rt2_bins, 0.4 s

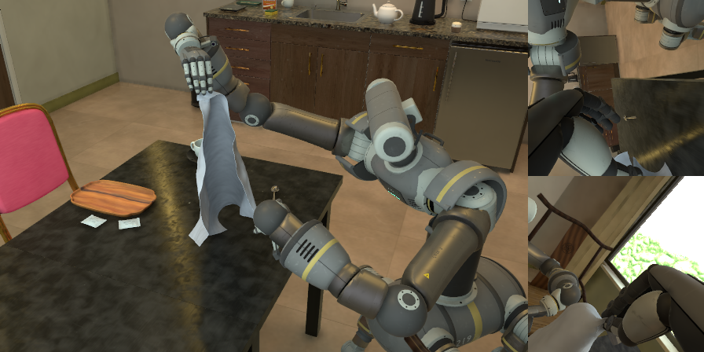R 715 -215 491, -1 47 -88, 8 88 47, 0, tips 12 34 103, 18 40 105, 2 38 106, -11 38 102, -23 40 92. L 627 -65 175, 18 -72 -67, 97 24 0, 55, tips 13 -6 105, 18 -73 105, 4 -73 105, -10 -73 102, -23 -72 93. Camera 1082 842 865, -39 -79 -48, -90 43 1

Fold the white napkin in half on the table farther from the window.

0 128 128 128 128 128 128 255 128 128 128 128 128 128 128 128 128 128 128 128 128 128 128 134 98 125 128 128 128 122 128 123 128 128 132 128 128 131 128 128 132 128 128 132 128
